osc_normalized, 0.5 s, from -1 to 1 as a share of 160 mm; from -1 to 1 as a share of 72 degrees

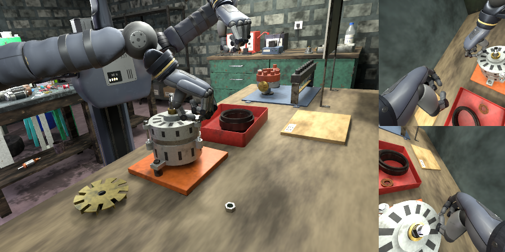R 587 -17 141, 0 0 -100, 60 80 -1, 0, tips 18 36 105, 18 57 108, 7 43 70, -10 40 62, -21 39 56. L 515 182 273, 1 0 -100, -97 26 -1, 6, tips 18 -32 106, 18 -62 108, 7 -44 74, -10 -40 66, -21 -39 60. Camera 1002 -344 345, -75 55 -37, 62 78 -9

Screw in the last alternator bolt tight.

[-0.017, -0.011, -0.003, 0.007, -0.002, -0.731, 0.99, 0.000, 0.000, 0.000, 0.000, 0.000, 0.000, 0.001, 0.001, -0.029, 0.001, 0.005, -0.020, -0.006, 0.007, -0.020, 0.000, -0.001, 0.000, 0.000, 0.000, 0.000, 0.88, 0.000, 0.000, 0.000, 0.000, 0.000, 0.000, 0.000, 0.000, 0.000, 0.000, 0.000, 0.000, 0.000, 0.000, 0.000]
